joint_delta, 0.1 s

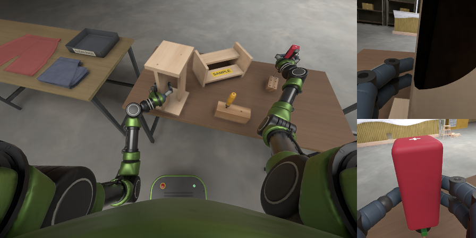R joints 36 46 53 69 -43 26, 822 -667 201, 80 -59 -15, -59 -81 2, 35, tips 0 -23 142, 12 29 147, -12 29 147. L joints -1 -1 112 79 -61 24, 633 73 169, 94 -35 1, -35 -94 2, 11, tips 0 19 144, 12 -9 145, -12 -10 146. Torso joints 512. Base. Head 0 60. Camera 99 1 700, 50 0 -87, 0 -100 0

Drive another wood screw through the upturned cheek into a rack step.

R500500519483493525485t500531486i500467487m500467486 L500499502497495502489t500468484i500526485m500527485 B500500500 E499500
